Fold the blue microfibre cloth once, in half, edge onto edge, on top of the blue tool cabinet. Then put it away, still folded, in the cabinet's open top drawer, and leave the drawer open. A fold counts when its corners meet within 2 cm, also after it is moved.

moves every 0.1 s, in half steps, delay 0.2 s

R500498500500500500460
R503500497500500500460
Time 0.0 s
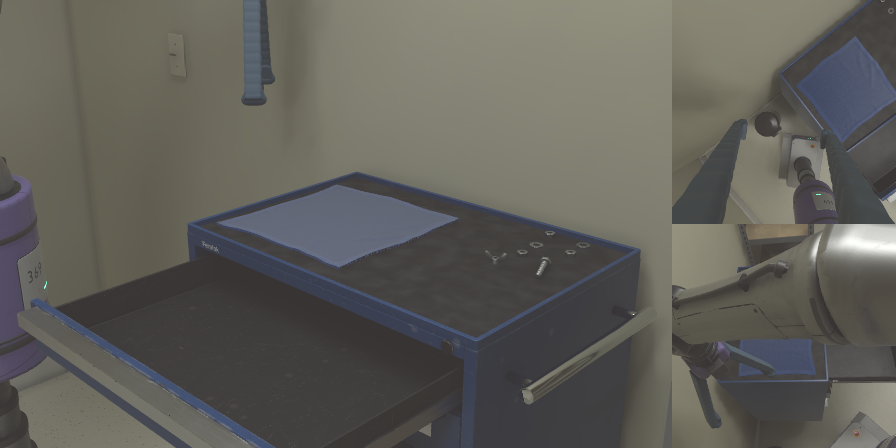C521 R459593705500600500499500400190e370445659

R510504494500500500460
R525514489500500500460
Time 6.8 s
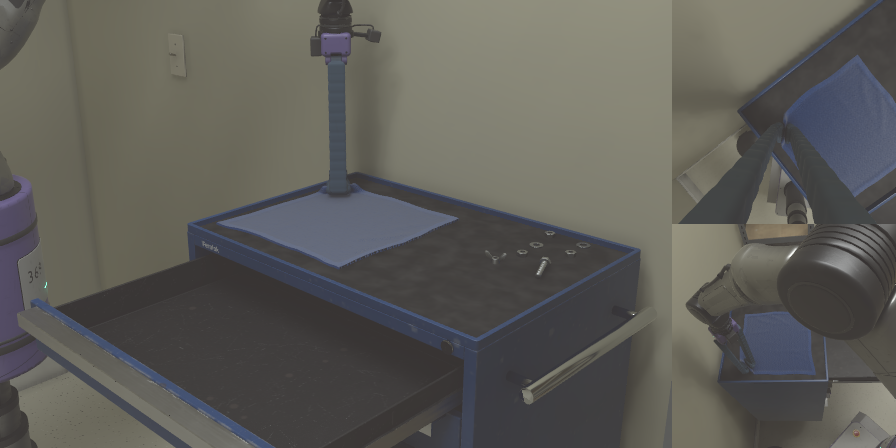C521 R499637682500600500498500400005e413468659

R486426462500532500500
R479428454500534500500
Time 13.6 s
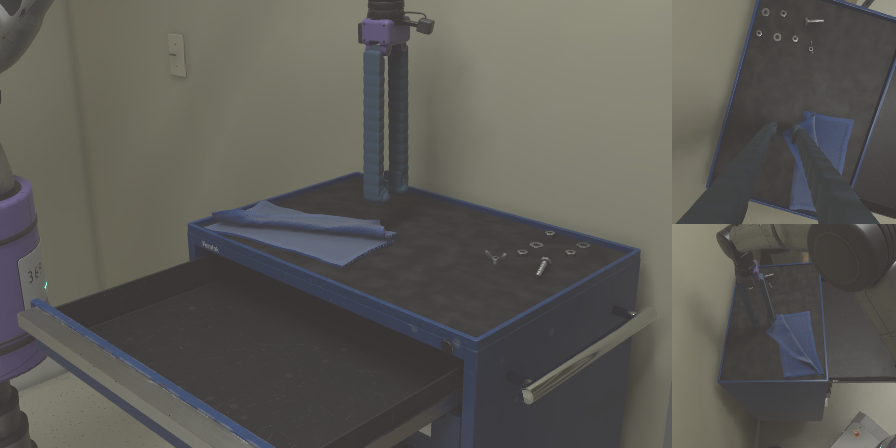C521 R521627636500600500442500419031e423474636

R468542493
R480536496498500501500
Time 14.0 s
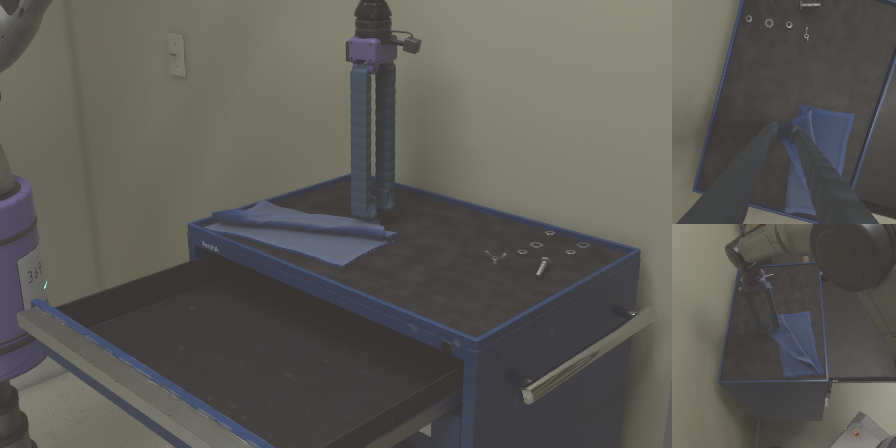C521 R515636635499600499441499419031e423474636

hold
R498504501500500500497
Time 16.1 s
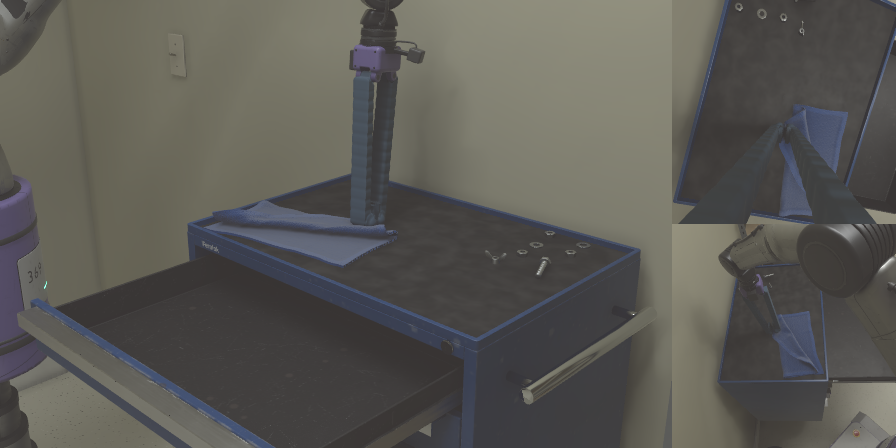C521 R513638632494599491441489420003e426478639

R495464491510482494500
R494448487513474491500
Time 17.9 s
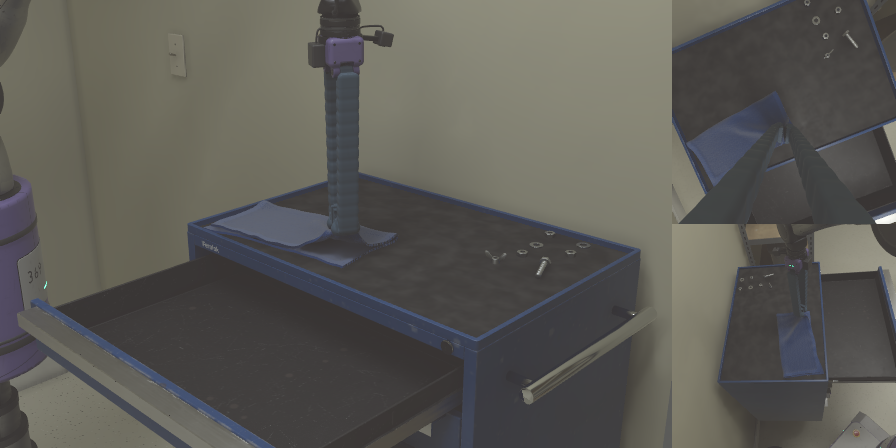C521 R501631596500600501528501404001e412467616

R496506495
hold
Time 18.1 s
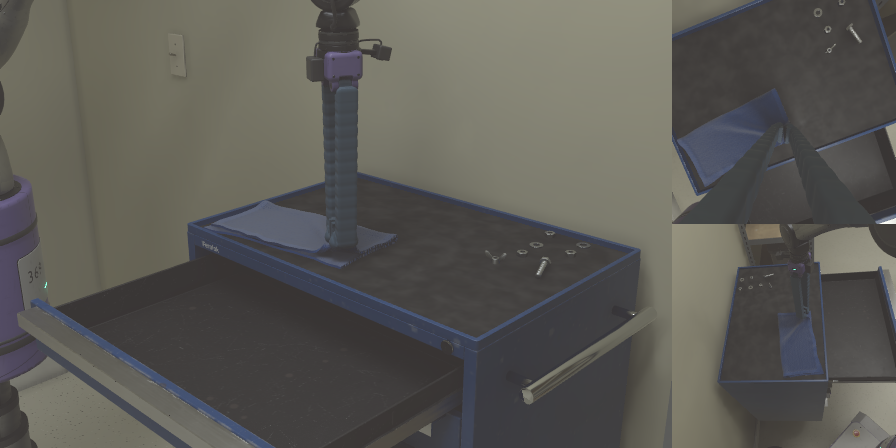C521 R501634595500600500529500404001e413468615

hold
hold
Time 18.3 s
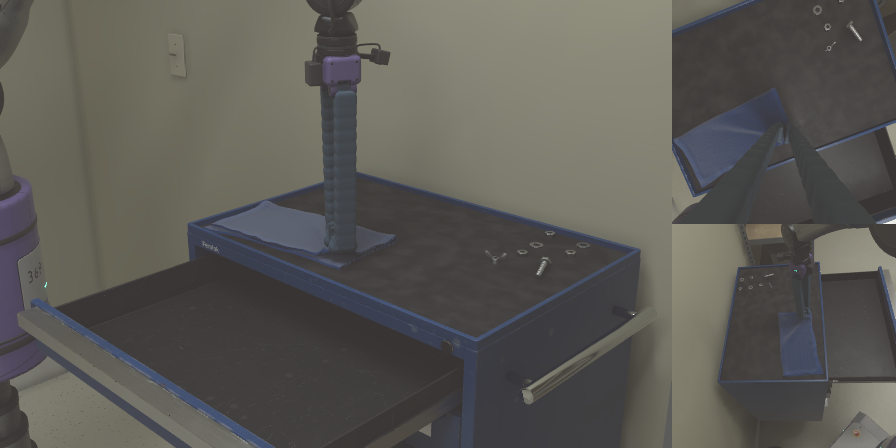C521 R500635594500600500529500404001e413468615

R499498498500500500540
R499498498500500500540
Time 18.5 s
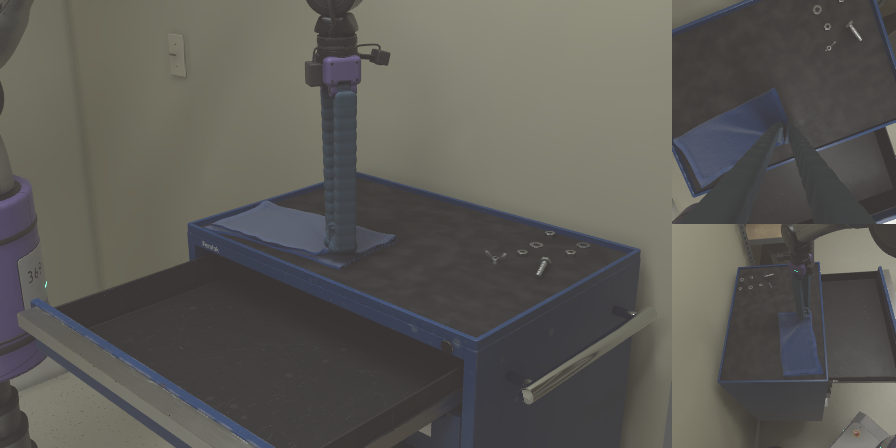C521 R500635594500600500529500404001e413468615

R497498500500500500540
R498494501500500500540
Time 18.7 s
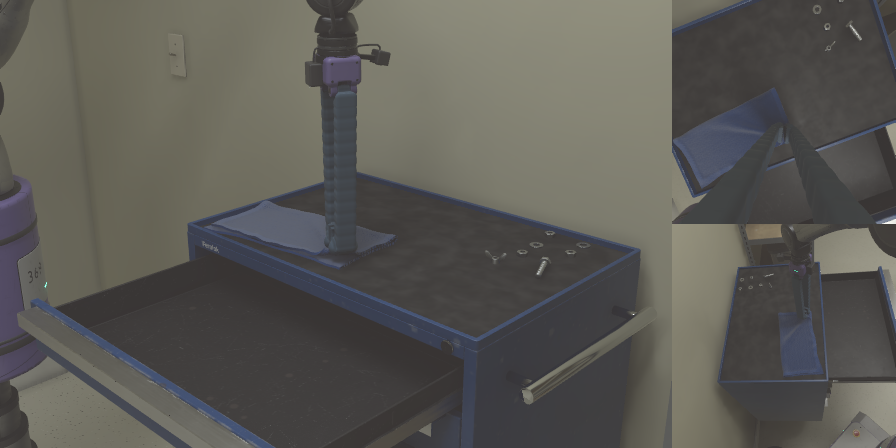C521 R501635594500600500529500404018e413468615

R498486501500500500518
R498474501
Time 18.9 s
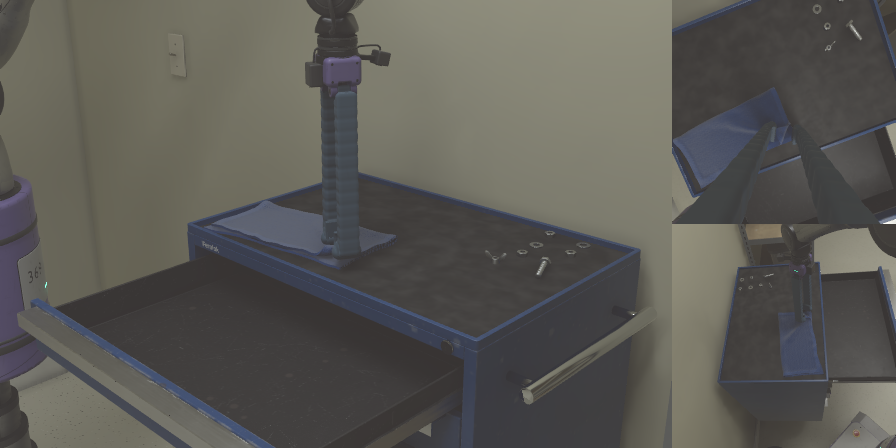C521 R500635594500600500529500404048e413468615

R498452501
R498436501500498500500
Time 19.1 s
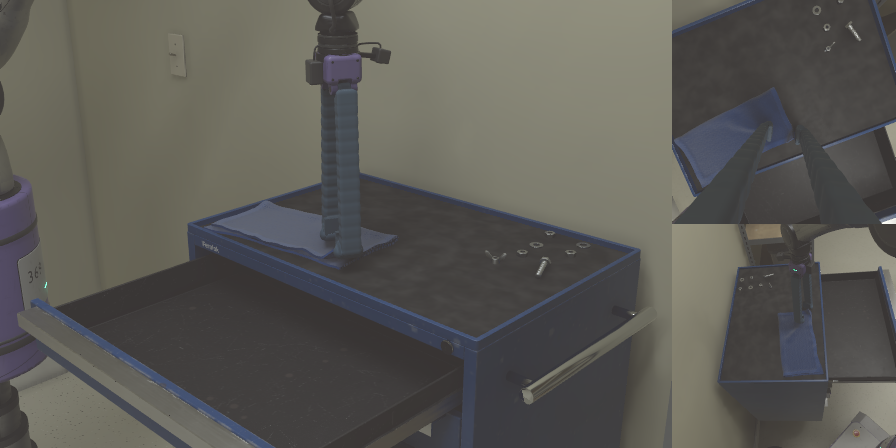C521 R500633594500600500529500404060e412467615

R499442508500494500500
R500460518500490500496
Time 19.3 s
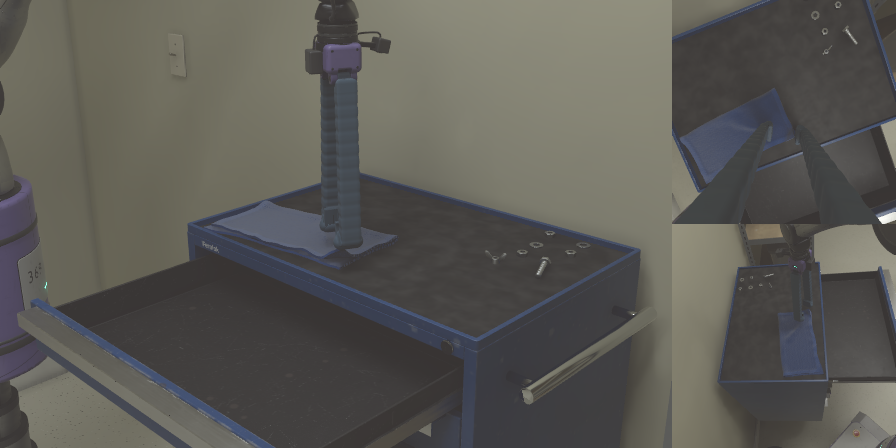C521 R501628594500600500529500404060e411466616

R504478526500480500500
R504488526500470500493
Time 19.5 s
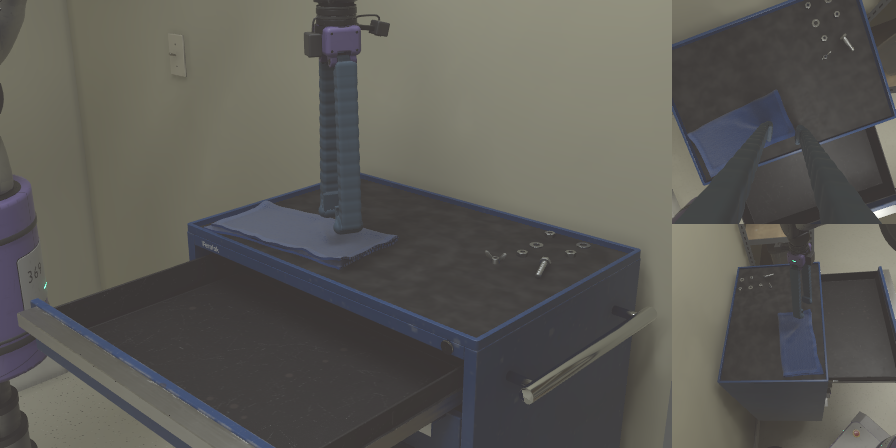C521 R501622596500600500533500405060e408463617

R502496524500466500500
R504500526500466500497
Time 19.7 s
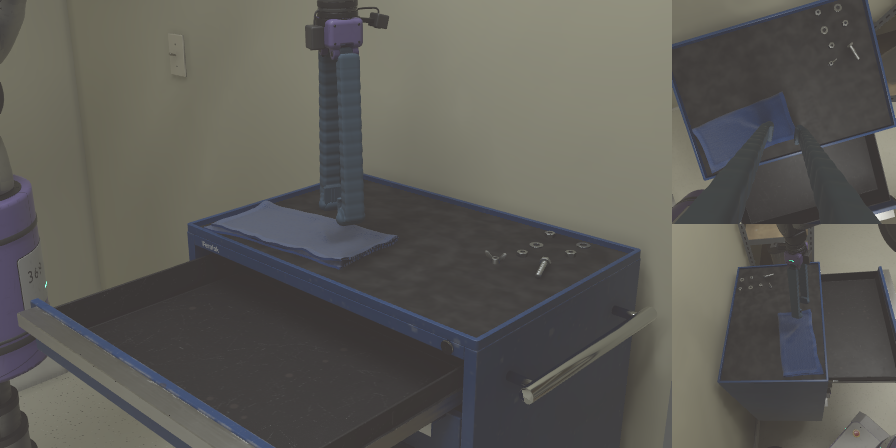C521 R501621599500600499543499410053e407463619

R505502527500466500500
R504504526501464502497
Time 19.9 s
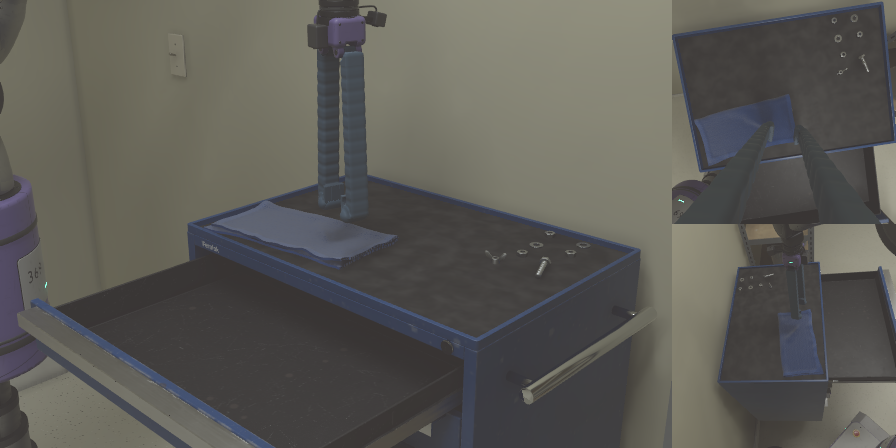C521 R502621602500600499554499416050e408463620

R502504524503464500500
R502502524502466499497
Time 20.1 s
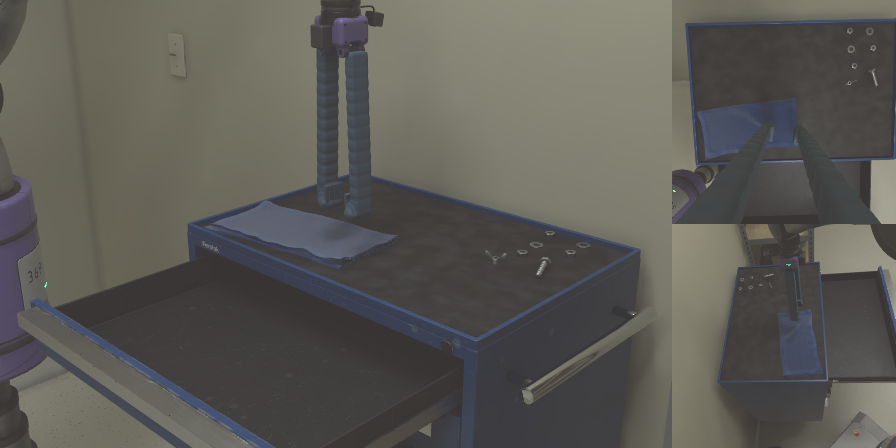C521 R502622604500600499562499421047e408463621

R502500524502470499500
R503500521500476500500
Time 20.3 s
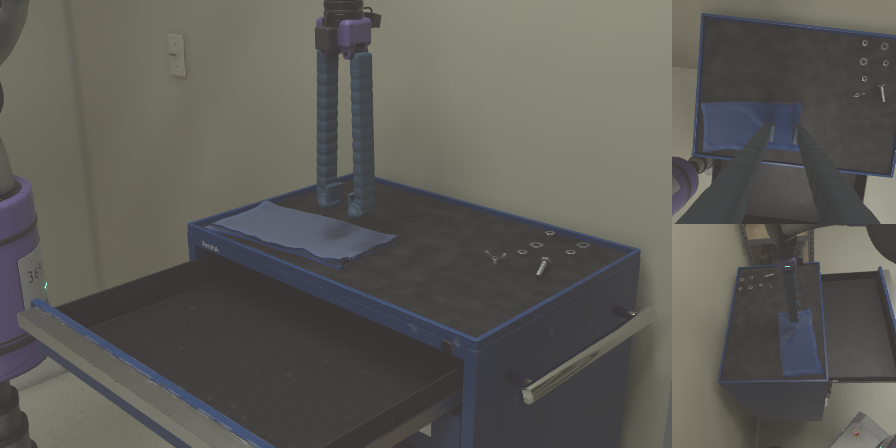C521 R503623607500600500574500433044e409464623

R501500510500486500500
hold
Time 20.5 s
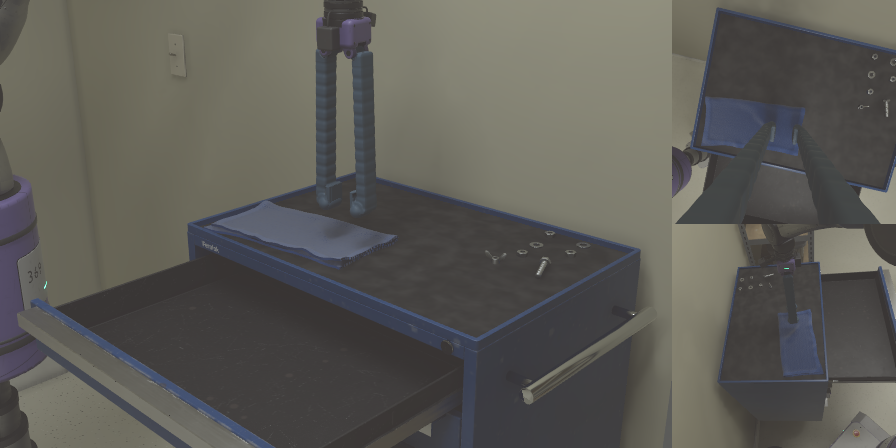C521 R503623609500600500579500439044e409464623

hold
hold
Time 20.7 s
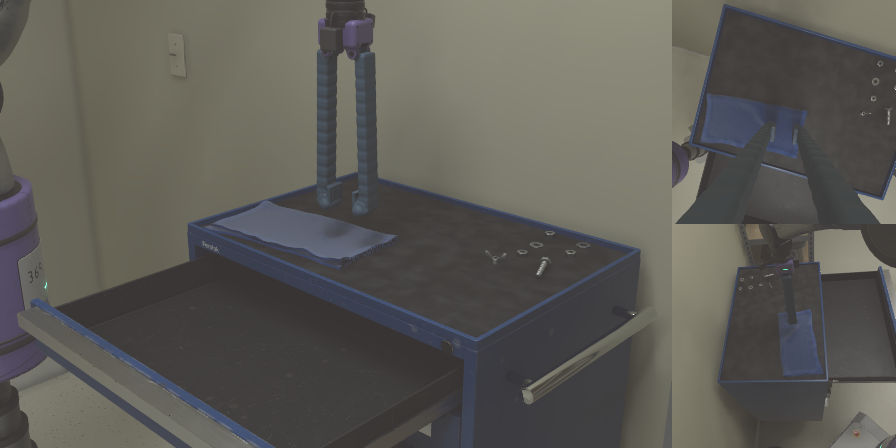C521 R503623610500600500581500442044e410464624

R499506496
R501516489500502500500
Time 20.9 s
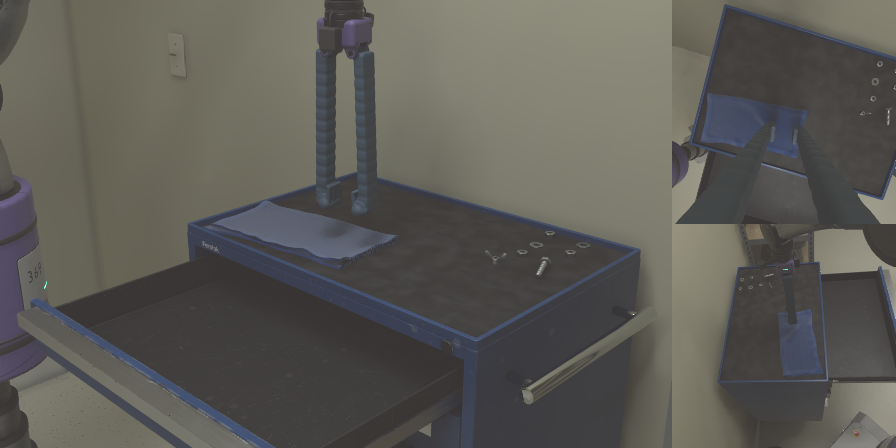C521 R503623610500600500581500442044e410464624

R503534479502506499500
R503548473502508499500
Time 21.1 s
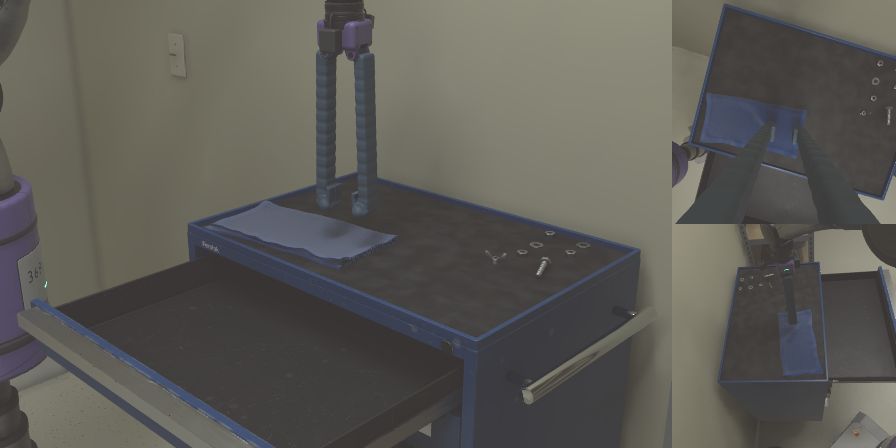C521 R503625609500600500581500441044e411465623

R500550479
R500544487499502498500
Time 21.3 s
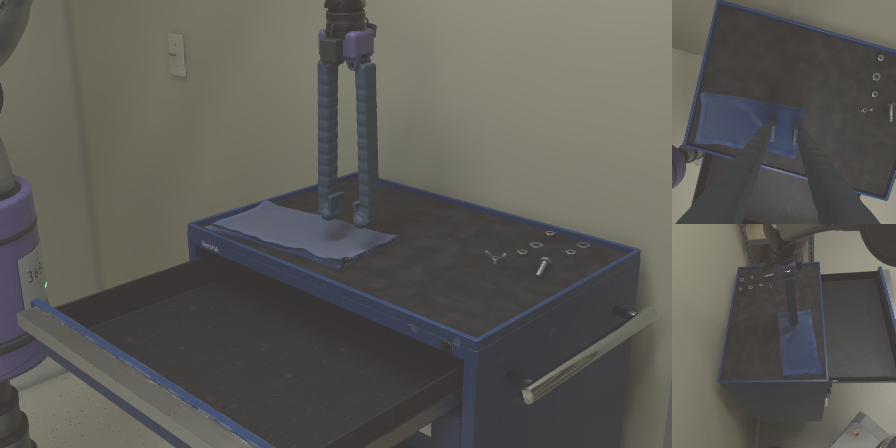C521 R504629607500600501580500439044e412466622

R499530496
R497516497
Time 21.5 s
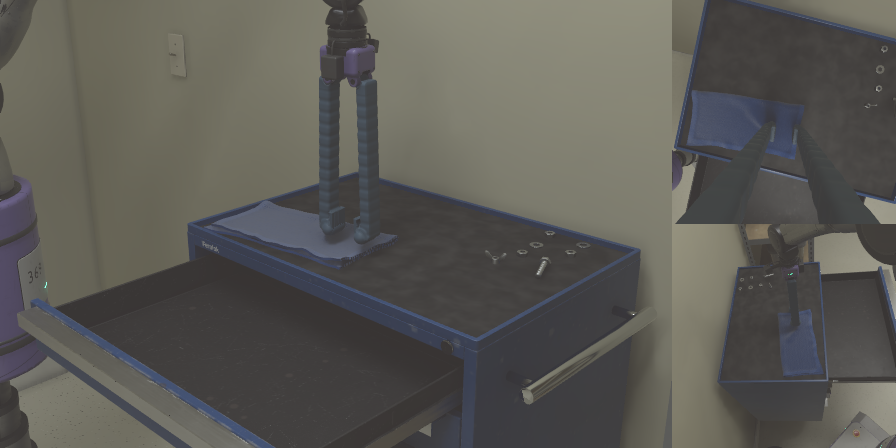C521 R504634605500600501579501438044e414468620

R499504498
hold
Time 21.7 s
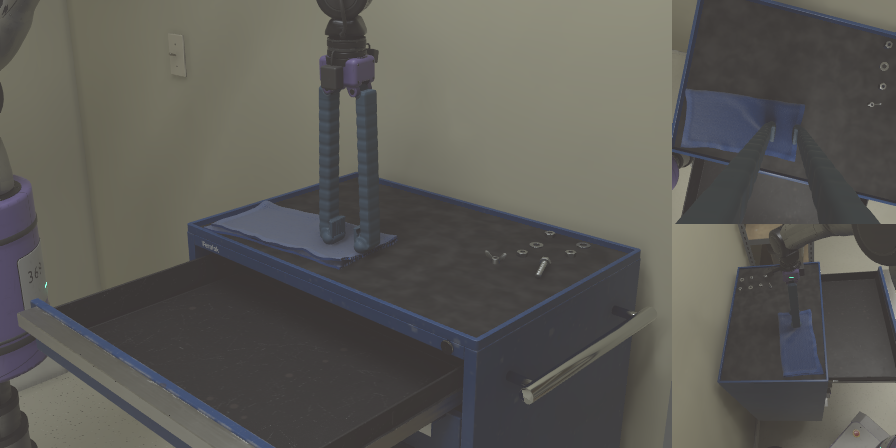C521 R504638604500600500579500438043e416470620

hold
R497502500500502500490
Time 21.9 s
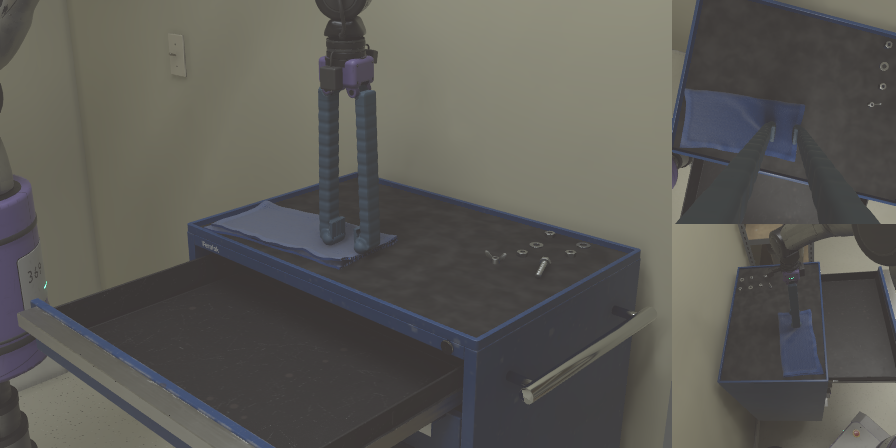C521 R504638604501600500579500438043e416469620

hold
R497500500500500500490
R498500501500500500490
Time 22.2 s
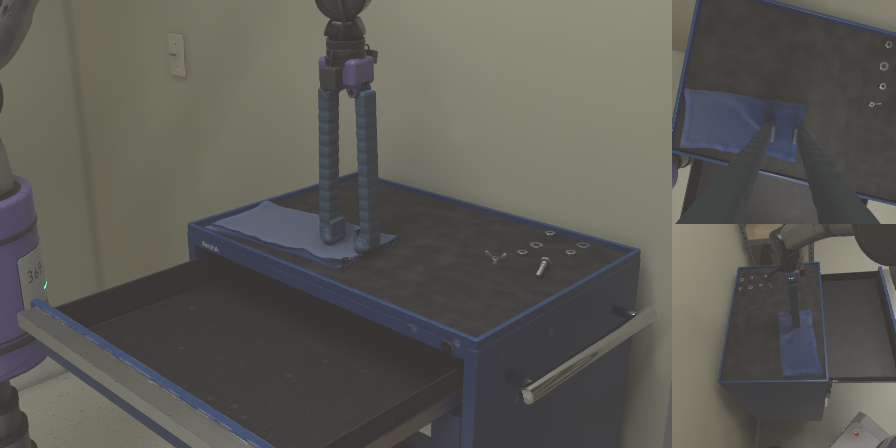C521 R504638604501600500578500438042e416469620

R498502501500500500490
R497502500500500500490
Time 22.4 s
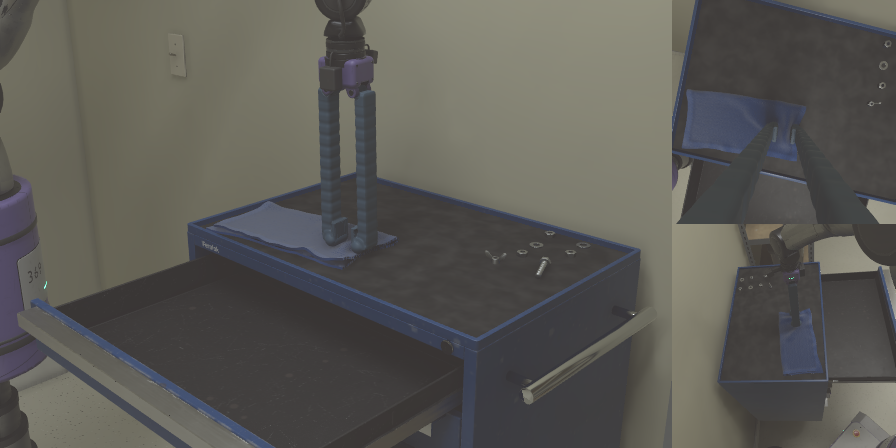C521 R504638604501600500578500438027e416469620

R497500500500500500490
R497502500500500500493
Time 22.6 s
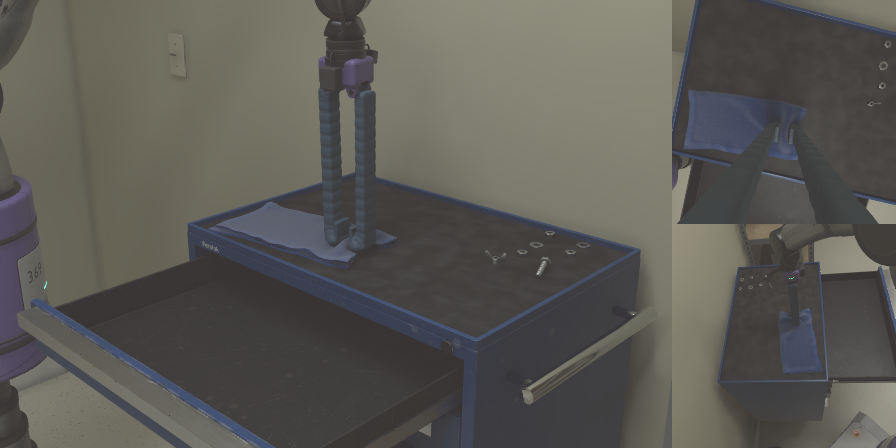C521 R504638604501600500578500438017e416469620

R497502500500500500493
hold
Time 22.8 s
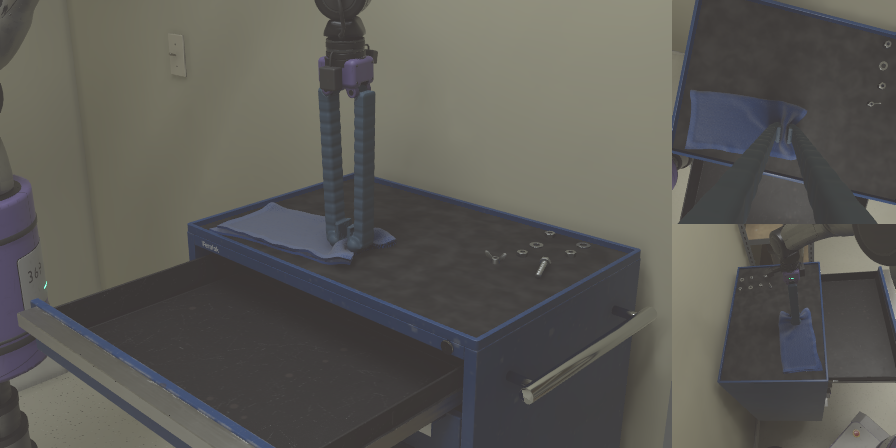C521 R504638604501600500578500438009e416469620

hold
R496494501
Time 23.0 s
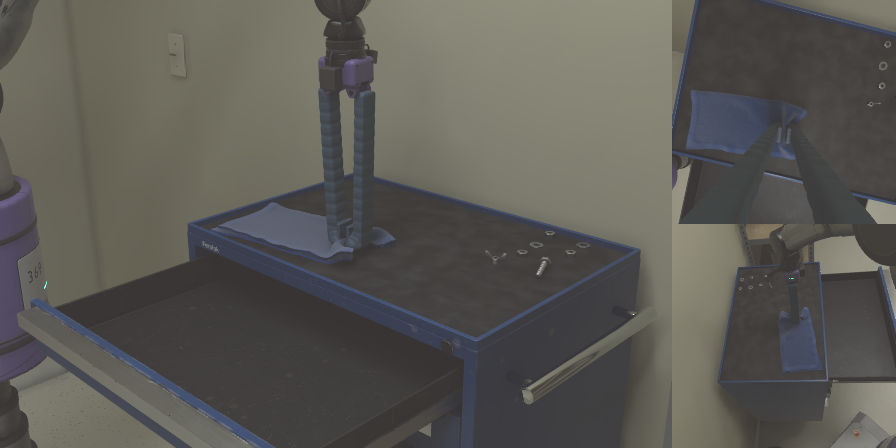C521 R504638604501600500578499438007e416469620

R494484502
R493466504
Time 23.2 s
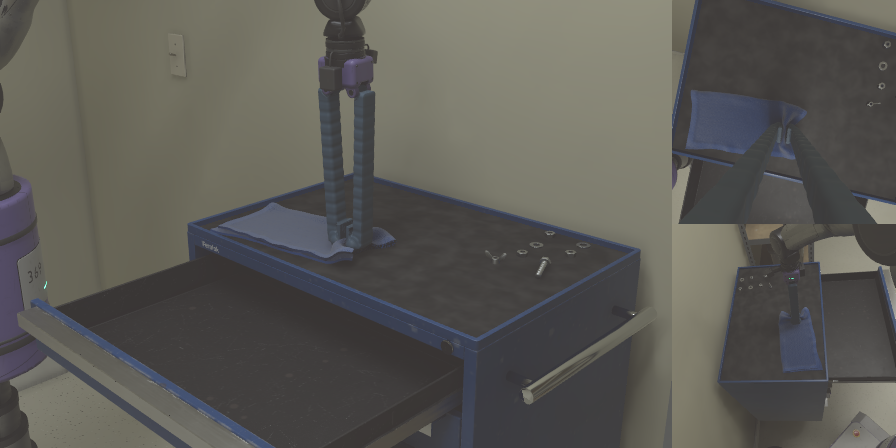C521 R504638604501600500578499438007e415469620

R490446506500500503500
R482426510
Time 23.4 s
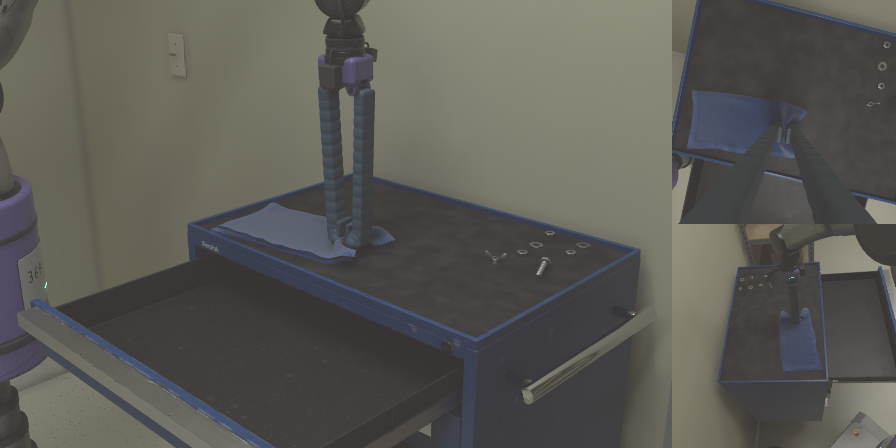C521 R504636605501600500578500438006e414468620

R476414515
R461408523
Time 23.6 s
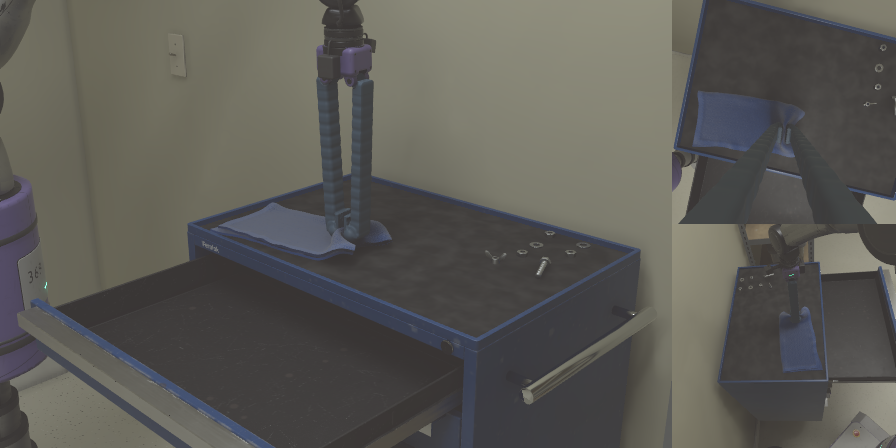C521 R503631605500600500578500438006e413467621

R453408528
R448410529
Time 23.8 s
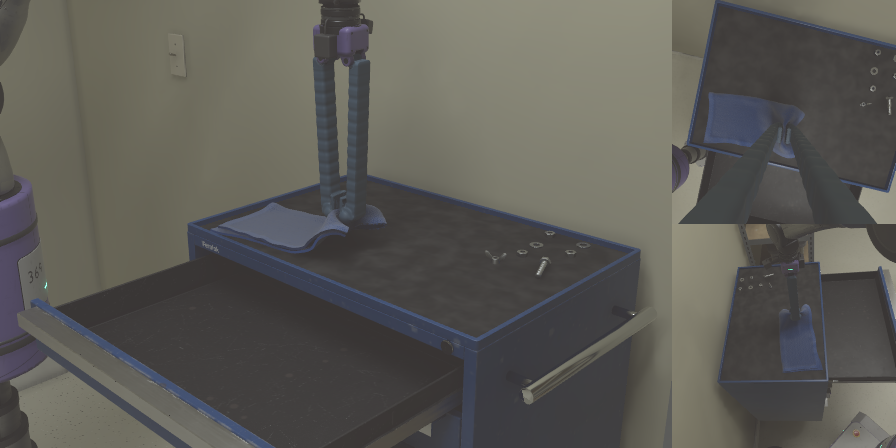C521 R500620607500600500578500438006e404460623

R447410530
R445410531
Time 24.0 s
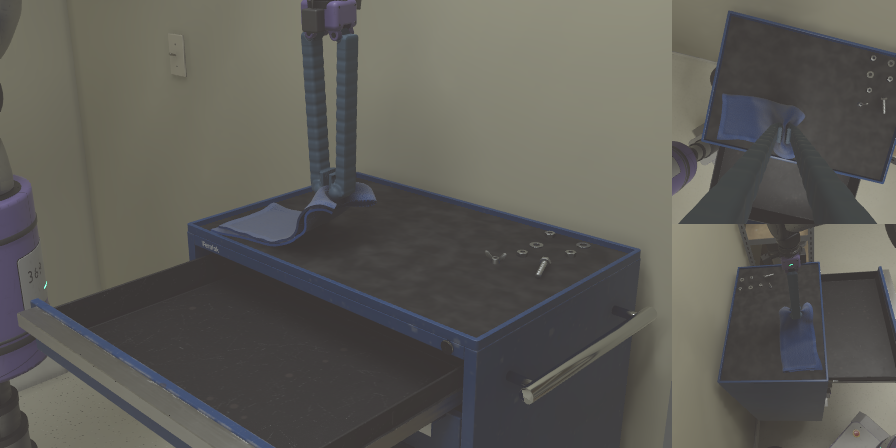C521 R495611610501600500578499438006e396455626

R445410531
R447412530
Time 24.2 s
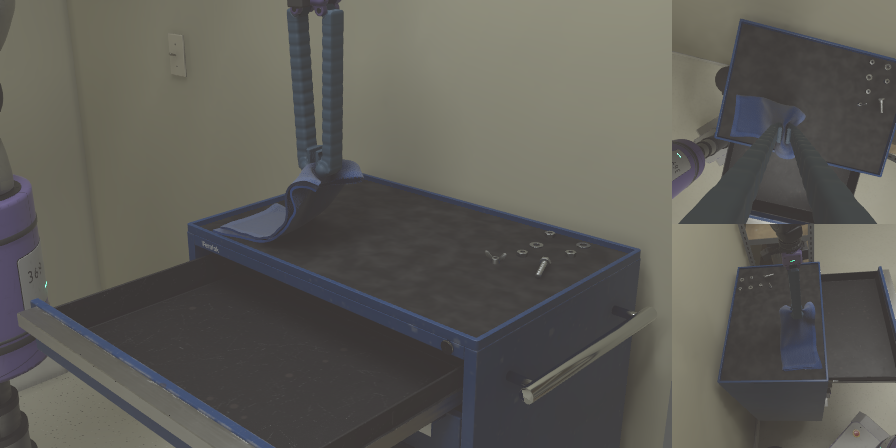C521 R489601613501600500578499438006e388450628

R445412529
R443412526
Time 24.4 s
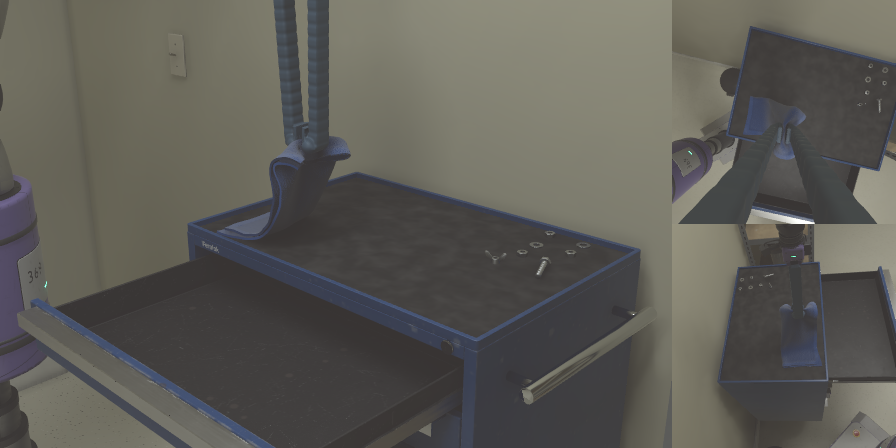C521 R484592617501600499578499438006e380447630

R437414522
R430422508
